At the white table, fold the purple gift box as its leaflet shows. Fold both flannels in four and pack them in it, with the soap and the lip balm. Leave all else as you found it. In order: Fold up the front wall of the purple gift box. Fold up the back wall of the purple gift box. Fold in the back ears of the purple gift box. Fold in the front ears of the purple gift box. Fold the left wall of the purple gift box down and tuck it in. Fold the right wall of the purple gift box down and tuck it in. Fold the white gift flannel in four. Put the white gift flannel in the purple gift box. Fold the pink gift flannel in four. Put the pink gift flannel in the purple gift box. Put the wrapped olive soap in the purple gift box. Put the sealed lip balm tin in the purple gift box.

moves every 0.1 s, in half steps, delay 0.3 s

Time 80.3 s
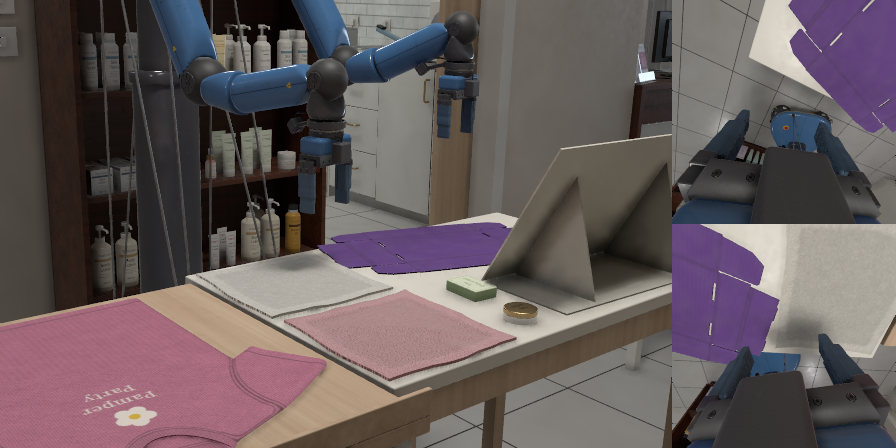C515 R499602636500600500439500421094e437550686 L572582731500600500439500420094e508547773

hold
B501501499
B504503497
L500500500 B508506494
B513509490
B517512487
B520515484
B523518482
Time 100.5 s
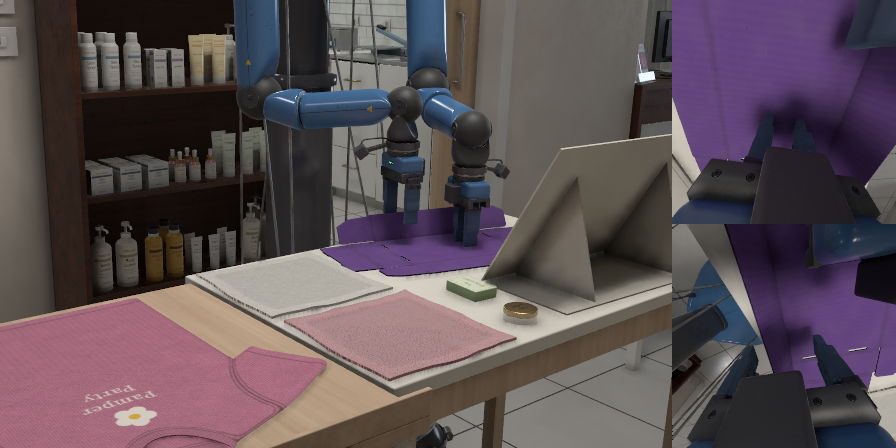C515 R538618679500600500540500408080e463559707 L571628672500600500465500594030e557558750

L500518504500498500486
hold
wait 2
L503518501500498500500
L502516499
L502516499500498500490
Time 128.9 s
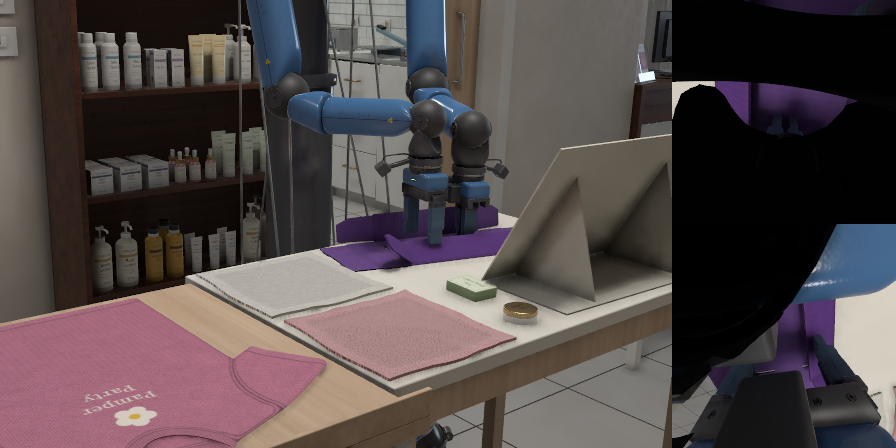C515 R548621659501600499542499409081e478558699 L571628672500600500464500593009e557558750

R509490478
R511492477
R511496477
R511498477
R512498474
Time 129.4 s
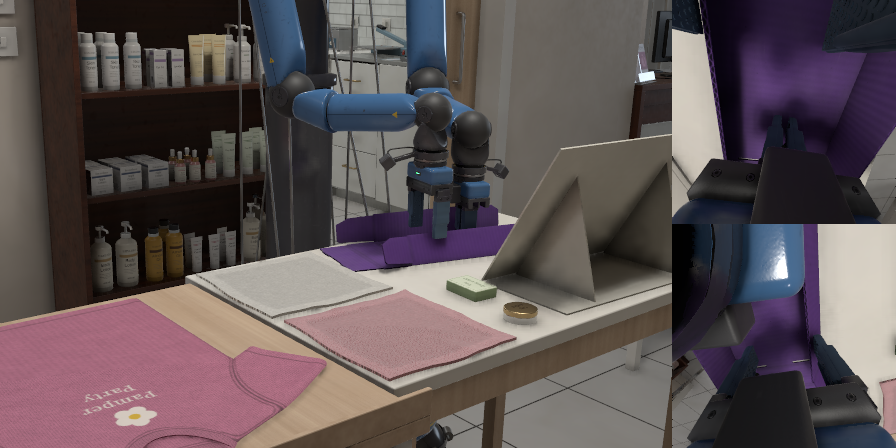C515 R550618655500600500542500409080e481557697 L571628672500600500464500593009e557558750

R513496472
R513494472
R513492472
R513490472
R513486476
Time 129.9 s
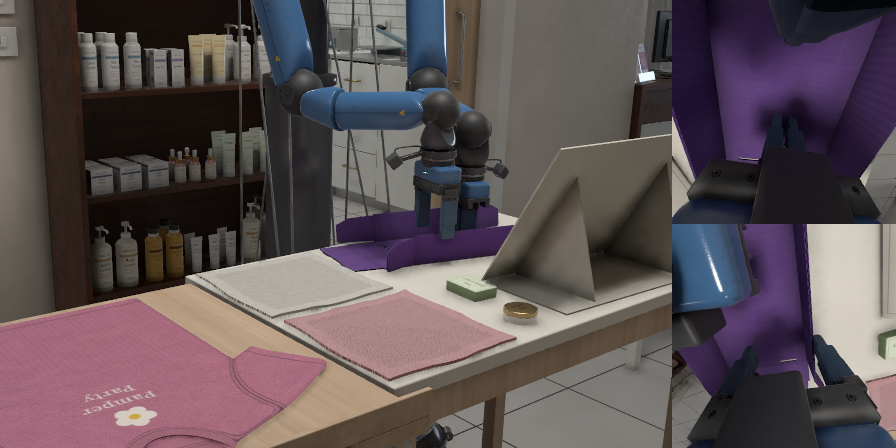C515 R553616649500600500542500409080e486555693 L571628672500600500464500593009e557558750

R509486482
R506492488
hold
hold
R495502489503498501495 L503512501500500500504
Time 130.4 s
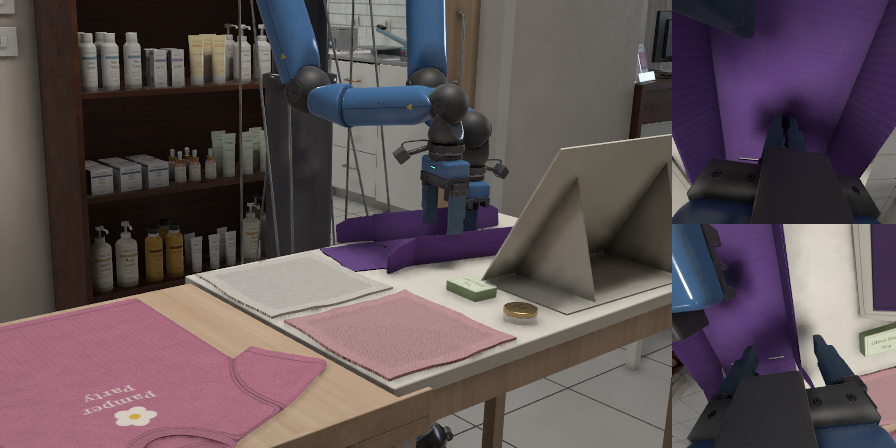C515 R555612644500600500542500409080e490553689 L571628672500600500464500593009e557558750

R486502480505494502490 L504498500
R482500475505492502500 L505482497503500501500
R478498477503490501485 L506464495503500501510
R474496477503488501500 L505458497
R471496476504488500495 L505462497503500501503
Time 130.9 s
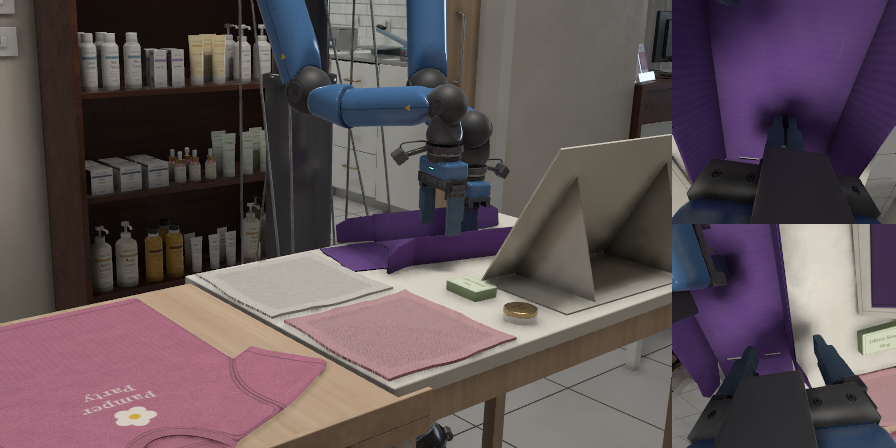C515 R553612640499600503545503411077e490553688 L572627672500600500464500593007e557558750

R470498474505488502500 L509468496503502501500
R470500470505488502496 L513476494503502501503
R470500470507488501500 L520486491504504503500
R469500473507488501495 L531490485504506503500
R472498474505488502500 L545490483505508502500
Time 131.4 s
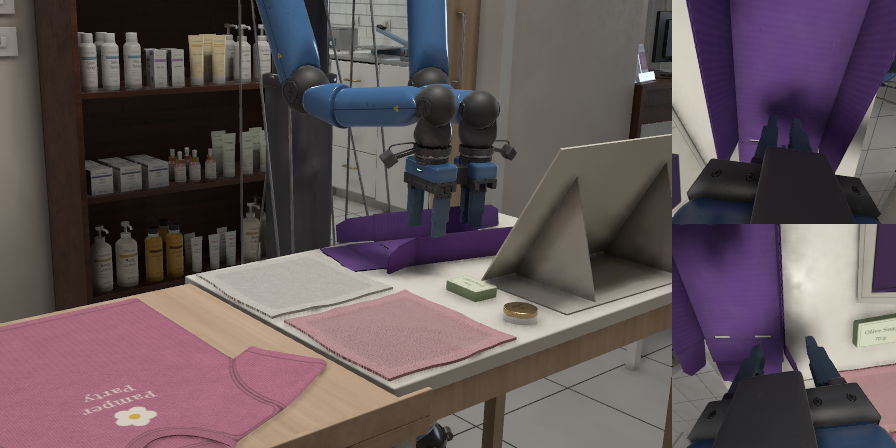C515 R546611633498600507554507416056e489553685 L574617671499600502465497594023e558557748

R473498475504488503495 L559492481505510502504
R474498477504488503500 L569494478504512503500
R477498480504490500495 L575494475504514505503
R482498482504492500500 L578494474506514504500
R486500485503494501495 L577494476505514502500
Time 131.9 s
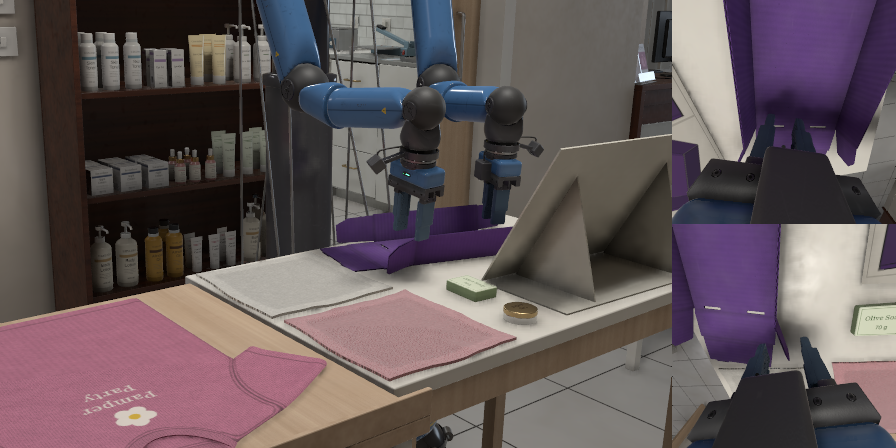C515 R538611626495599512563512424046e488551680 L586615667497600507472493596027e562555740

R489500490501494502500 L570494480505512502500
R493500494501496502500 L560496482505510502504
R496502497 L545496487504510503500
R498506501500498500500 L531498494503508501500
R497512504 L517504499500504500500
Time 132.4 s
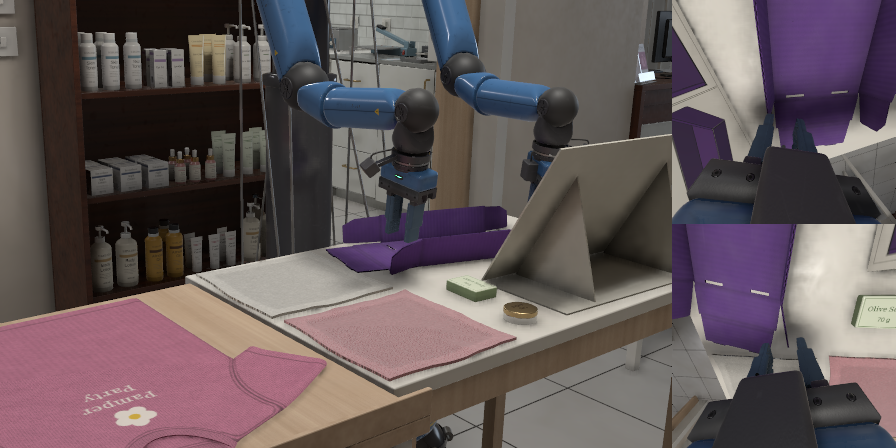C515 R534611622493599514569515429036e488550676 L606613661494599513484486598034e574548726

R497516504500500500497 L507508501500504500500
R499520503500500500497 L504516503500504500500
R500522504 L504522503
R500524504 L502526504500502500500
R499526503500498500500 L502536508500502500500
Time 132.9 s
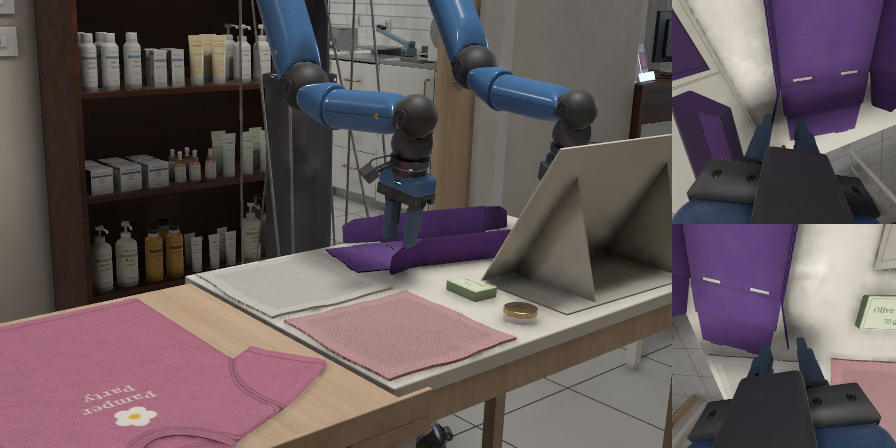C515 R533614622493599514569515429036e488550676 L612614660493599515491485598034e579543720

R501524502 L502548510502502499500
R504522500 L502558513
R504518498 L505528497500502500500
R498512501 L501518502
L498504501
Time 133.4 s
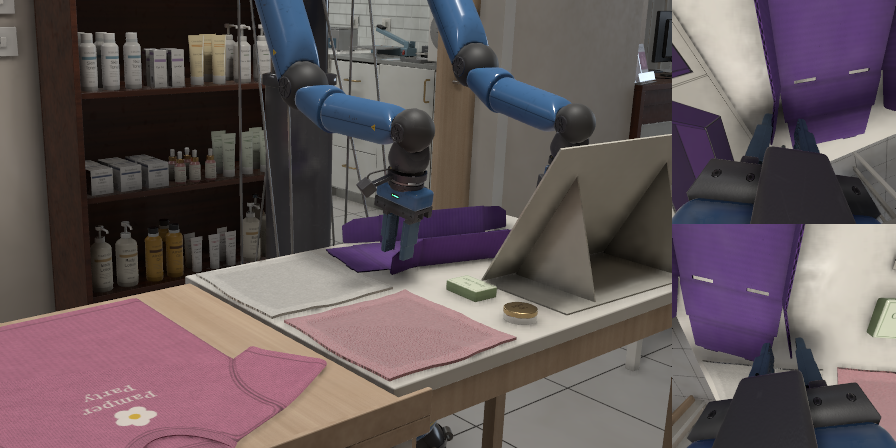C515 R533620623493599515570515430033e488550676 L613622661493599514493485599034e580542720

hold
hold
hold
hold
hold
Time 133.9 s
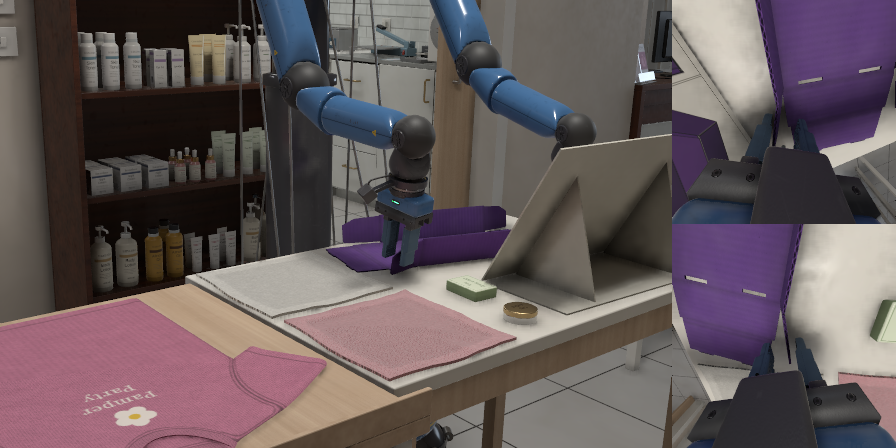C515 R532622623493599514570515430033e488550676 L613625661493599514493485599034e581541718

R499498503
hold
hold
hold
hold
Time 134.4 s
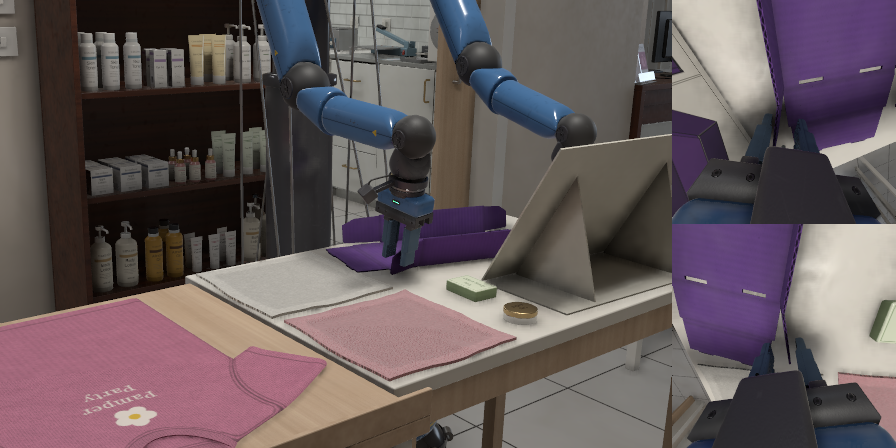C515 R533622623493599514570515430033e488550676 L613625661493599514493485599034e581541719

R502500499502502499495 L504498498500498500495
L505496496502498499500
R502498499500502500495 L506492495502498499495
R504498498500504500500 L506490495502498499500
R505500497501504502495 L508490494502496499495
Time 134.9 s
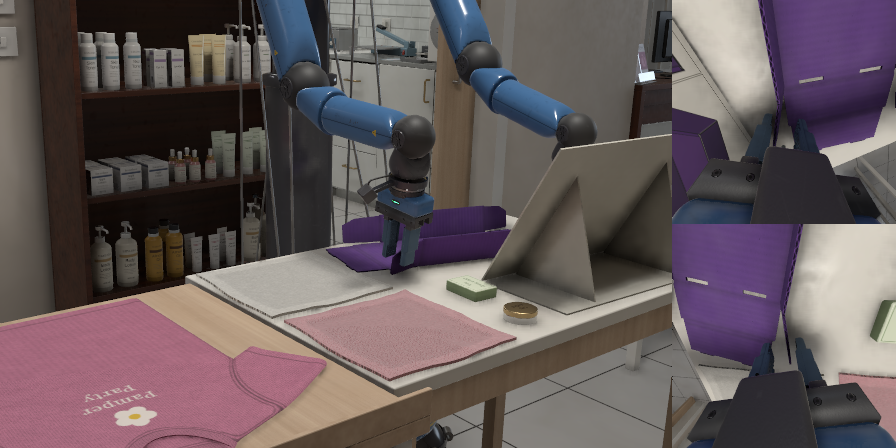C515 R533622623493599515569516430033e488550676 L614625660493599514493485599034e581541718

R504500498501504502500 L507492492
R504498500500504500495 L506494495500498500495
L505494496500498500500
R502500499 L502496499500498500495
R500500500500500500495 L500498500
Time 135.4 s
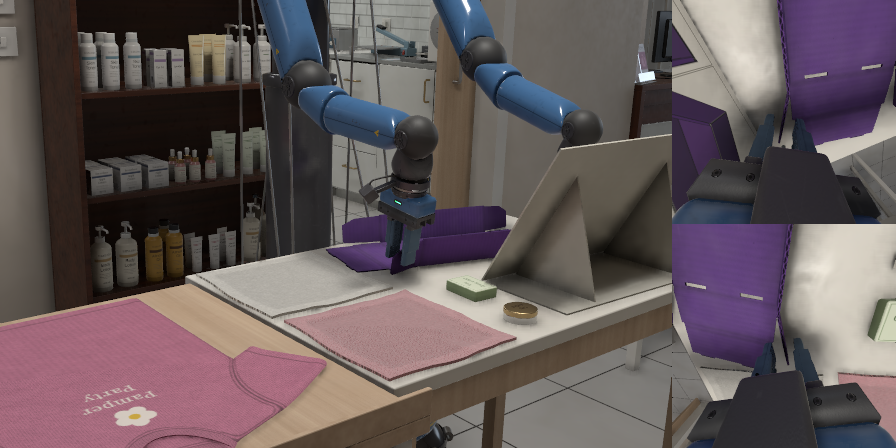C515 R534622623493598516567516428028e489550675 L615623659493599516490483598027e582538715

hold
R500500500500500500495
R500500500
R500498500500500500496
hold
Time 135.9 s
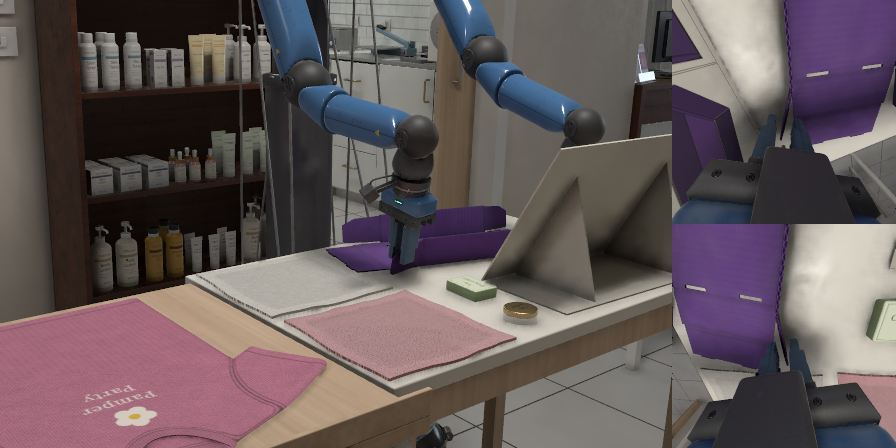C515 R534622623493599516566516427013e489549675 L616622658493599516489484598024e583538715

R500500500500500500497 L498500501500500500495
hold
R500500500500500500497 L500500500500500500495
hold
L500500500500500500497
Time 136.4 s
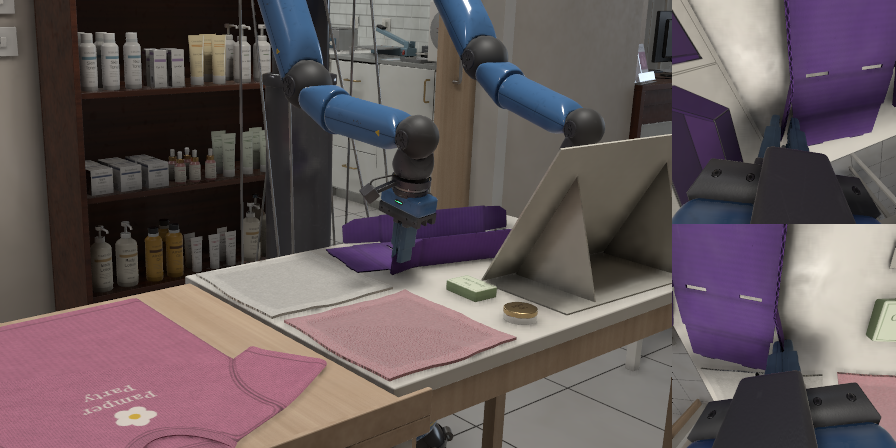C515 R534622623493598516566516427003e490549675 L616622658493599516489484598014e583538715

R500500500500500500504
L500498500500500500497
L500498500
R498500501500504500500 L501500502500498500500
R497500504500510500500 L500500504500492500504
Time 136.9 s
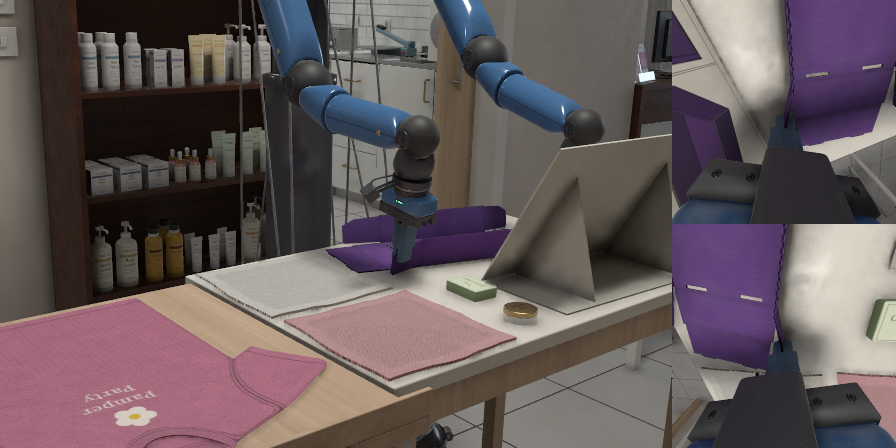C515 R534622623493598516567517427002e490549675 L616622658493598516489483598003e583538715

R494498507499518503500 L498498510501482497500
R492498511499526503500 L496496515502470495500
R491498513497530504500 L495496518501460493500
R492498515498534505500 L491496524503452492500
R493498519498536505500 L490496525503446492500
